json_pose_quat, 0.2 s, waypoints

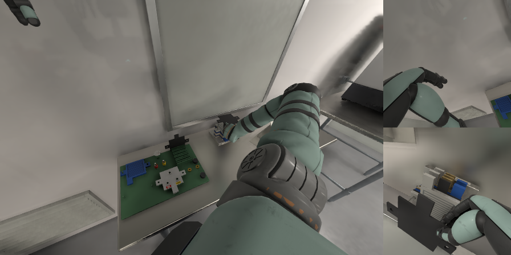R 326 -659 169, 66 -75 1, 2 0 -100, 0, tips 13 33 104, 18 45 105, 4 45 105. L 423 -75 688, 0 0 -100, -100 0 0, 81, tips 13 10 103, 18 -89 104, 3 -90 105. Base. Head -46 41. Camera 51 -63 692, 52 -54 -66, -72 -70 0
{"right": {"position": [0.326, -0.659, 0.169], "rotation": [0.254, -0.241, 0.660, -0.665], "gripper": 0.000, "thumb": [0.013, 0.033, 0.104], "index": [0.018, 0.045, 0.105], "middle": [0.004, 0.045, 0.105]}, "left": {"position": [0.423, -0.075, 0.688], "rotation": [0.001, 0.707, -0.707, -0.001], "gripper": 0.081, "thumb": [0.013, 0.010, 0.103], "index": [0.018, -0.089, 0.104], "middle": [0.003, -0.090, 0.105]}, "base": [0.000, 0.000, 0.000], "head": [-0.798, 0.721]}

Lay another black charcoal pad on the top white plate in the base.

{"right": {"position": [0.326, -0.659, 0.168], "rotation": [0.250, -0.240, 0.662, -0.665], "thumb": [0.015, 0.046, 0.099], "index": [0.017, 0.038, 0.102], "middle": [0.004, 0.040, 0.103]}, "left": {"position": [0.423, -0.076, 0.688], "rotation": [0.000, 0.707, -0.707, 0.000]}, "base": [0.000, 0.000, 0.001]}
